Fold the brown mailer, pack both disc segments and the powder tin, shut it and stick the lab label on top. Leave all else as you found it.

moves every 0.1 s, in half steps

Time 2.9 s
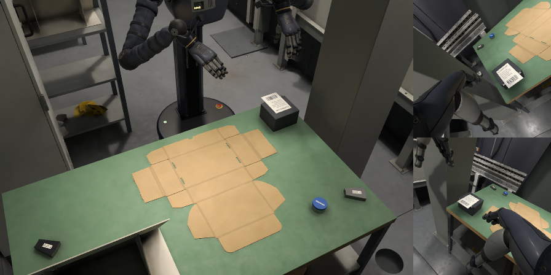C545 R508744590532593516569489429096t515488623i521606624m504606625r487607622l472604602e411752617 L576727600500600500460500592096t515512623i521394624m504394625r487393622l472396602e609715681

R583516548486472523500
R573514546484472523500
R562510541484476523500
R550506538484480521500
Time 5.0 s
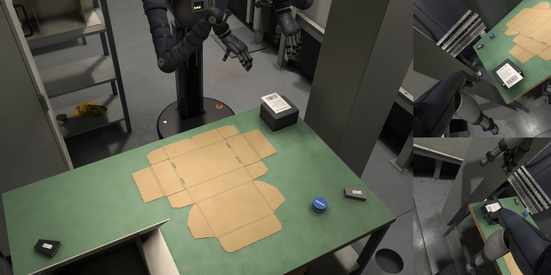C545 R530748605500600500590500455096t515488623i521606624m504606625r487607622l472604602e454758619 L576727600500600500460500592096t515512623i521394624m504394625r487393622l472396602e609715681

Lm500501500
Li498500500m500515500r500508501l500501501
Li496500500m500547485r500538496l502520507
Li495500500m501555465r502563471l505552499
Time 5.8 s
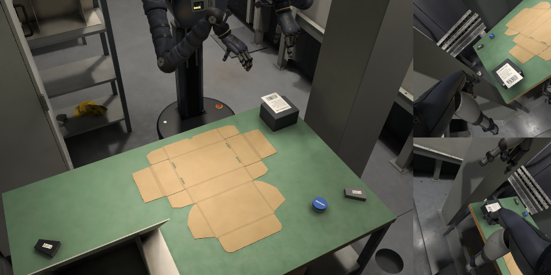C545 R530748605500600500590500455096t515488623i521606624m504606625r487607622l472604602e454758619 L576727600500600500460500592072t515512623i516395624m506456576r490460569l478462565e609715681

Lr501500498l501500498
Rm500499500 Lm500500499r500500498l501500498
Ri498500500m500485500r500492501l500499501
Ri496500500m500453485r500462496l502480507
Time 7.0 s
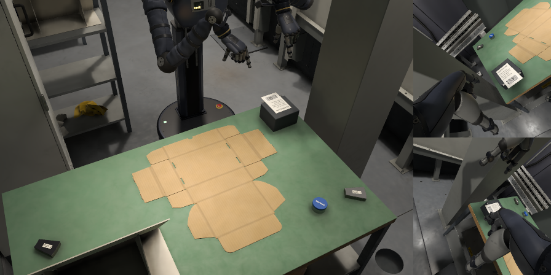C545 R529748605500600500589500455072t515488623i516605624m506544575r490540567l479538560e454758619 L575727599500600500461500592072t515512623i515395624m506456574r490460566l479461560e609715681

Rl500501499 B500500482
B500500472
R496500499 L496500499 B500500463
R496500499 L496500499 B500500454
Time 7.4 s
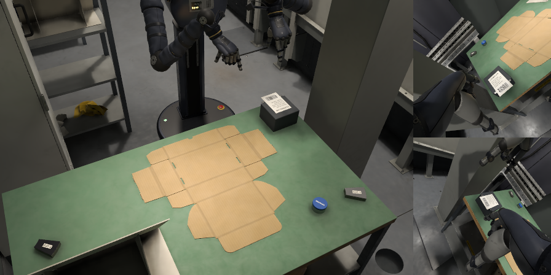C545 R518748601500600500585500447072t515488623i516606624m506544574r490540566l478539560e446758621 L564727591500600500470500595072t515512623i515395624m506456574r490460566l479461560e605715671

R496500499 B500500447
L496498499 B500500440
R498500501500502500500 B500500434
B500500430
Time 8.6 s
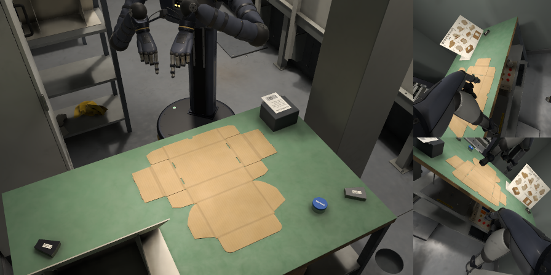C545 R436748603500600500533500406072t515488623i516606624m506544574r490540566l478539560e393758663 L466727567500600500535500594072t515512623i515394624m506456574r490460566l479461560e549715605

B500500435
B500500441
B500500449
B500500457
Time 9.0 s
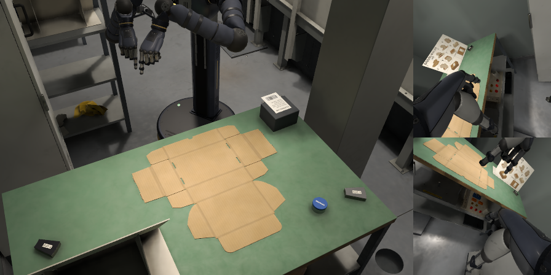C545 R417748613500600500516500401072t515488623i516605624m506544574r490540566l478539560e384758681 L440727572500600500551500586072t515512623i515394624m506456574r490460566l479461560e527715594

L504500501 B500500465
R502498499 B500500473
B500500483
R502500499500498500500 L504498499 B500500492
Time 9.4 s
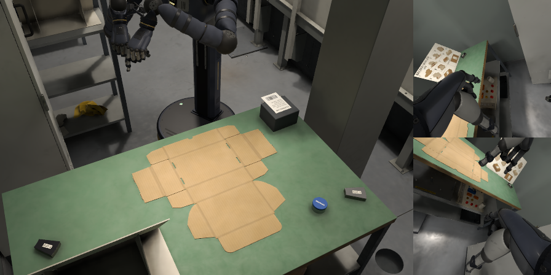C545 R410748618500600500509500400072t515488623i516605624m506544574r490540566l478539560e381758689 L429727576500600500557500582072t515512623i515394624m506456574r490460566l479461560e516715591

B504500498
R502500499500500500500 L502500499 B513500501
B525500501
B536500501
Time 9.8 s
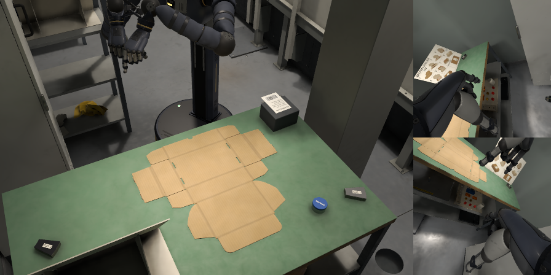C545 R406748612500600500509500400072t515488623i516605624m506544574r490540566l478539560e378758685 L426726570500600500557501582072t515512623i515395624m506456574r490460566l479461560e513715586

B545500500
B552500500
B558500500
B562500500
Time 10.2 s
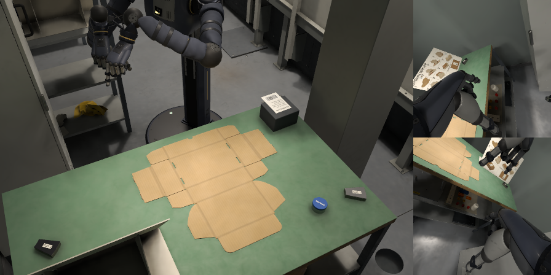C545 R392748592500600500509500400072t515488623i516605624m506544574r490540566l478539560e365758666 L412727550500600500557500582072t515512623i515395624m506456574r490460566l479461560e500715568

B564500500
B564500500
B562500500
B557500500
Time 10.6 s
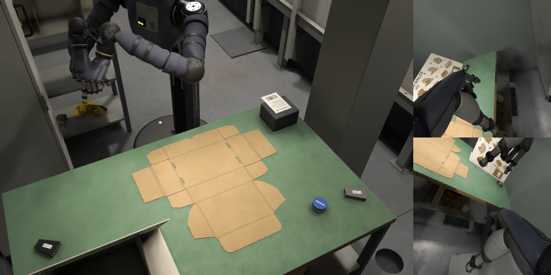C545 R376749568500600500509500400072t515488623i516606624m506544574r490540566l478539560e349758643 L396727526500600500557500582072t515512623i515394624m506456574r490460566l479461560e484715545

B551500500
B544500500
B535500500
B525500500
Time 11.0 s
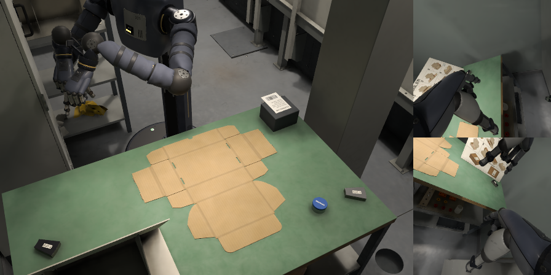C545 R365749553500600500509500400072t515488623i516606624m506544574r490540566l478539560e338758627 L385728511500600500557500582072t515512623i515394624m506456574r490460566l479461560e473715528

B514500500
B504500502
B500500507
B499500516
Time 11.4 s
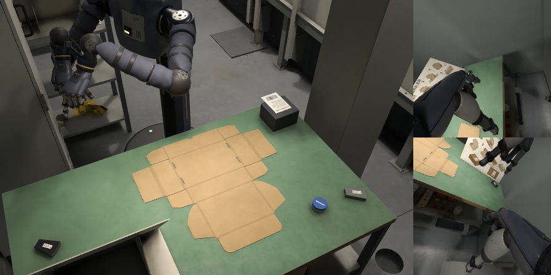C545 R366748551500600500511500401072t515488623i516605624m506544574r490540566l478539560e336758623 L386727510500600500556500583072t515512623i515394624m506456574r490460566l479461560e472715526

B499500527
R501502496 L501502494 B500500536
L505500497 B500500543
B500500551
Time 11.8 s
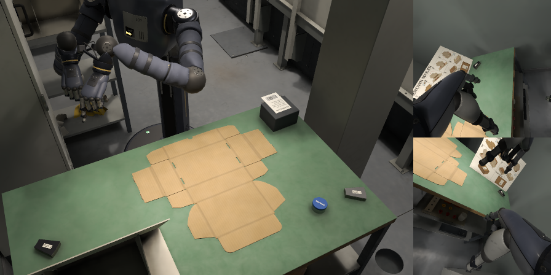C545 R379749543500600500522500403072t515488623i516605624m506544574r490540566l478539560e340758613 L404727504500600500546500589072t515512623i515394624m506456574r490460566l479461560e485715530

B500500558
R502498500 B500500564
R502500499 B500500569
L502500499 B500500573
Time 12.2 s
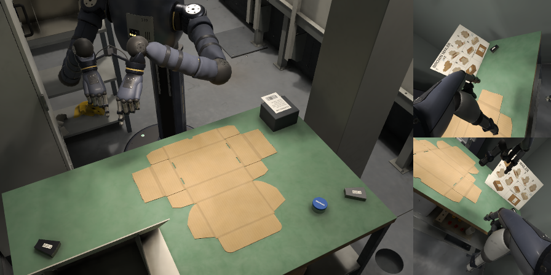C545 R399748535500600500539500408072t515488623i516606624m506544574r490540566l478539560e350758595 L430727501500600500529500596072t515512623i515394624m506456574r490460566l479461560e508715542

B500500576
B500500579
B500500580
L500500502 B500500580
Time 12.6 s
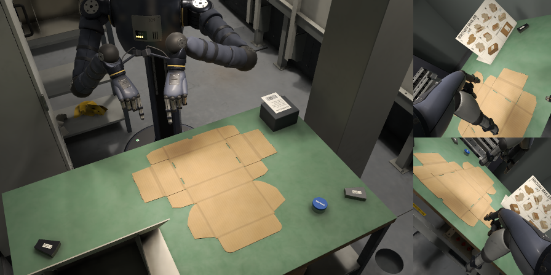C545 R432748530500600500562500422072t515488623i516606624m506544574r490540566l478539560e366758576 L472727506500600500502500600072t515512623i515394624m506456574r490460566l479461560e533715563

L500500502 B500500579
B500500576
B500500573
B500500569
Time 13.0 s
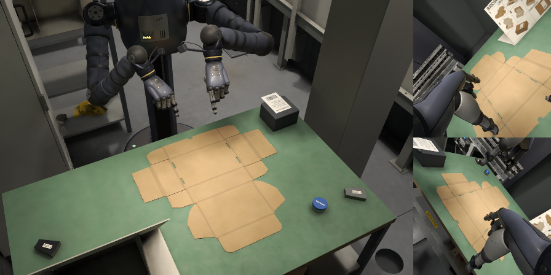C545 R461748532500600500579500438072t515488623i516606624m506544574r490540566l478539560e387758562 L506727518500600500479500598072t515512623i515394624m506456574r490460566l479461560e552715588

B500500564
B500500557
B500500550
B500500542
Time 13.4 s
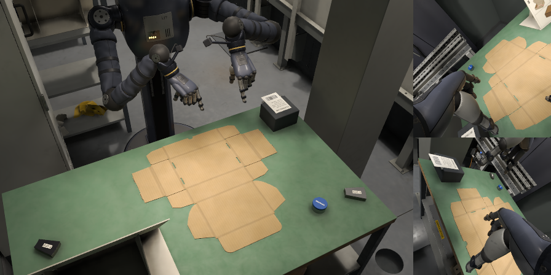C545 R482748538500600500588500453072t515488623i516606624m506544574r490540566l478539560e404758554 L528727532500600500463500593072t515512623i515394624m506456574r490460566l479461560e562715610

R496500499 L496500499 B500500534
B500500526
B500500517
R496500499 L497498497 B500500508
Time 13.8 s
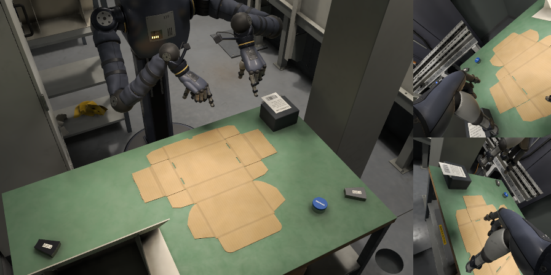C545 R489748542500600500591500459072t515488623i516606624m506544574r490540566l478539560e412758552 L536727539500600500457500590072t515512623i515394624m506456574r490460566l479461560e565715621

hold
R498500500
hold
hold
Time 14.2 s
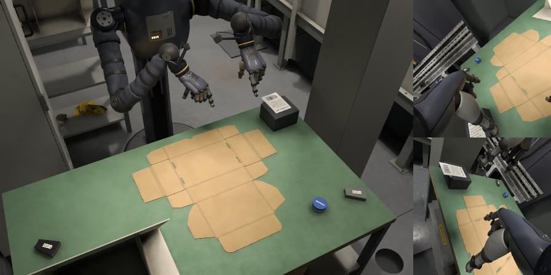C545 R489748542500600500591500459072t515488623i516605624m506544574r490540566l478539560e413758552 L535727538500600500456500590072t515512623i515394624m506456574r490460566l479461560e565715621

R486510459502508500500t500502501i500498501e464488480 L512528478501502504500t500498501i500502501
R468522417506518501500t500510501i500490501e443486473 L522556454502504507500t500490501i500510501
R460528399508522500500t500512501i500489501 L525570442504504507500t500488501i500512501
R461526401508520500500t500513501i500487499 L525570442504504507500t500487501i500512500
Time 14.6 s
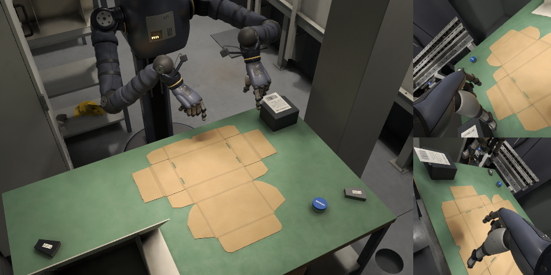C545 R482753525500600505585503448058t515497624i516595625m506544574r490540566l478539560e404756548 L540739529495600503459495591057t515503624i516406625m506456574r490460566l479461560e563719619

R463524404506520500500i499487490 L528566447502504509500i500512490
R462524406504520501500t500504499i500485483 L527564451502502509500t500496499i500514484
R462526406506520501500t500501498i501489485 L526566449502502509500t500499497i501511484
R461524403506522500500t500505493i500498492 L527568445502504507500t500495493i500503492
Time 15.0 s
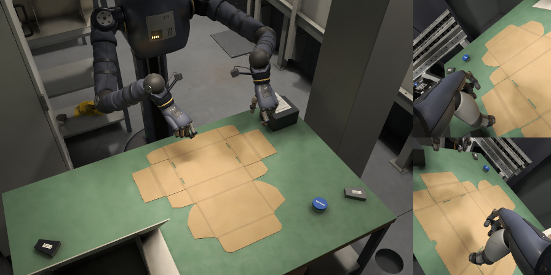C545 R475758507500600510578506437042t515504625i516578610m506544574r490540566l478539560e398754546 L545751519489599506461491592042t515496624i516421610m506456574r490460566l479461560e558724614

R461526403506522500500t500510486i500498498 L527568445502504507500t500490486i500503497
R462526406506520501500t500511483 L526566447502504509500t500489484i500502499
R464524406504520501500t500508490i500500499 L526566447502504509500t500492490i500500499
R462524406504520501500t500506501i501492498m500500499r500501498l501500499 L525562451502502507500t500494501i501508498m500500499r500499499l500499499
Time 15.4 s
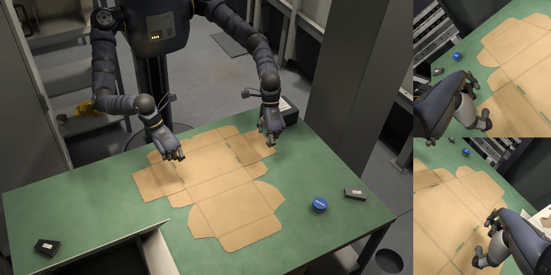C545 R466764483501599515565511425029t516516609i516577607m506544574r490540566l478539560e397750543 L551769506482598510466484593029t516484609i516423607m506456574r490460566l479461560e550727605

R462526406506520501500t500498501i500499500m500499500r500501500l501500500 L514536469t500502500i500501500m500500501r500499500l500499500
R462526406506520501500t500504498i500495499m500500499r500500499l501500499 L503510488t500496498i500505499m500500499r500500499l500500499
R464522408504520501500t501513492i501491497m500500497r500500498l500500498 L500498498498500500500t501487493i501509497m500500497r500500497l500500498
R468520415504520501500t500500498i500502500m500500501r500500501l500500501 Lt500502500i500498500m500501500r500500501l501500500
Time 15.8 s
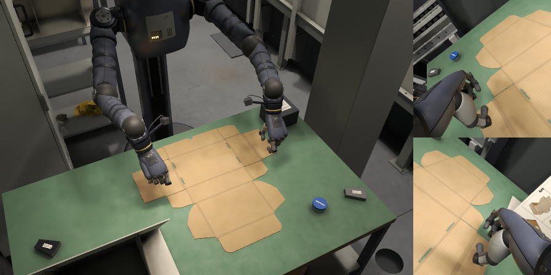C545 R457770462503598521553516417016t516525606i517568605m506544572r490540564l479539558e401740539 L552771503481598510466484593016t516476607i517432605m506456572r490460564l478461558e545726600

R481514446t500496499r500500501l500500501 Lt500504499i499494502m500500501
R495504480498504500500i499508502m500500502 Lt500507500r500500502
L500500502l500500501
Li500499500
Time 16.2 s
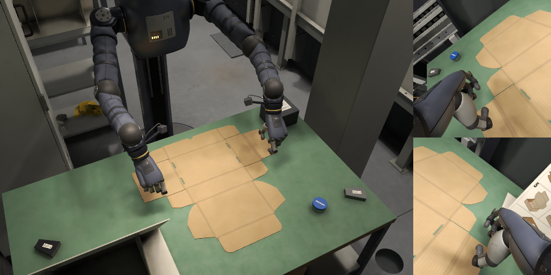C545 R456771457504598521550516415027t516518607i516576607m506543574r490540566l479539559e404734537 L552771503481598510466484593027t516482607i516424608m506456574r490460566l479461560e545726601

hold
hold
hold
R502500500
hold
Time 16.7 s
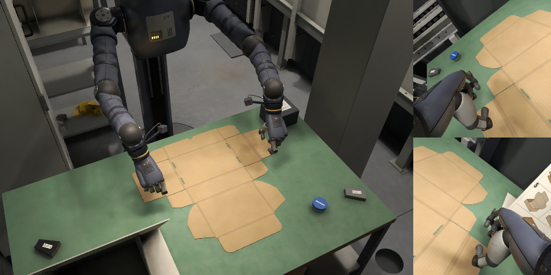C545 R456771457504598520550516415027t516518607i516576607m506543574r490540566l479539559e404734537 L552771503481598510466484593027t516482607i516424608m506456574r490460566l479461560e545726601

hold
hold
R501526502 L499526506
R500552506 L498552510
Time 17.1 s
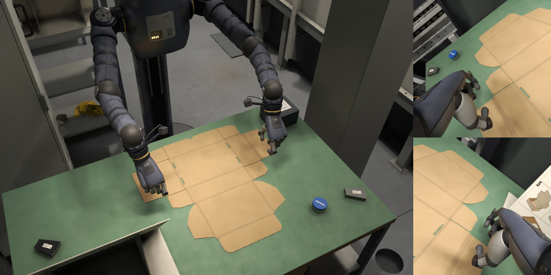C545 R456775458504598520550516415027t516518607i516576607m506543574r490540566l479539559e404735537 L552775504482598510466484593027t516482607i516424608m506456574r490460566l479461560e545728601

R498560508 L497560512500498500500
R499554504500498500500 L498554510e505522514
R499544504 L498544508
R499532504 L499530506
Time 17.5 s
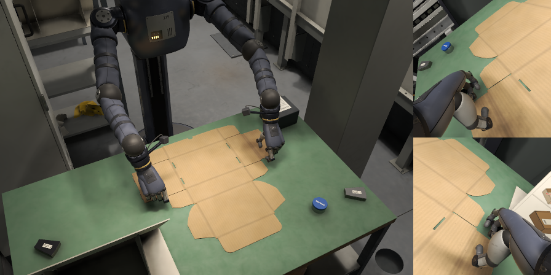C545 R456786459504598521551516415027t516518607i516576607m506543574r490540566l479539559e404740539 L551786506481598510465484592027t516482607i516424608m506456574r490460566l479461560e546733604

R499526504 L499526504
R496524507 L497524505
R486514521 L487514519
R475506541 L476506539
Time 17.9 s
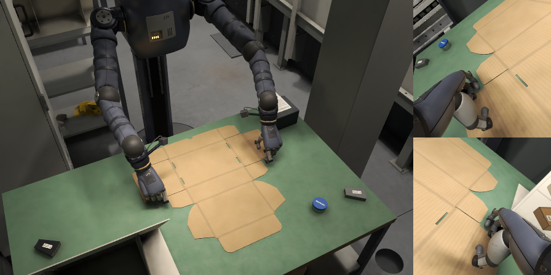C545 R454789462504598520551515415028t516518607i516577607m506543574r490540566l479539559e402745541 L550789508482598509465485592028t516482607i516423607m506456574r490460566l479461560e547736606

R468506552 L470506552
R466506553 L470506554
R468506554 L470506552i500502501
R468506552i499499501 L470506552
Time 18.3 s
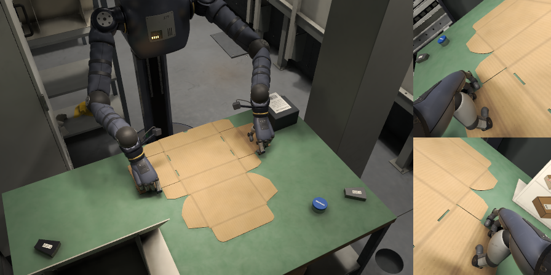C545 R448789473505598519551514415028t516518607i516577607m506543574r490540566l479539559e390755547 L543789519482598508465486592028t516482607i516423607m506456574r490460566l479461560e554741617

R468506552 L470506552
R468506552i499498502 L470506552
R468506554i500498501e450518526 L468506552e519504538
R468506554i500497501 L468506552i500502500
